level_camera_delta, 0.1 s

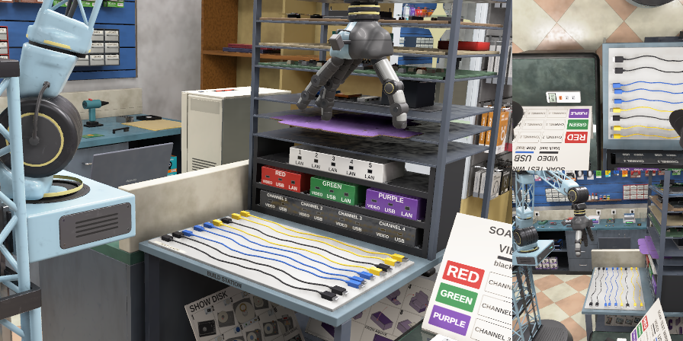R 210 155 1195, 4 100 -2, -71 4 70, 147, tips 0 -87 176, 30 124 157, 0 84 179, -30 124 157. Base. Camera 579, 1 23 97, 100 -3 0

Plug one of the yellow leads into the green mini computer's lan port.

R505503548500505492483t500510499i500500500m500490499r500500500 B500500500
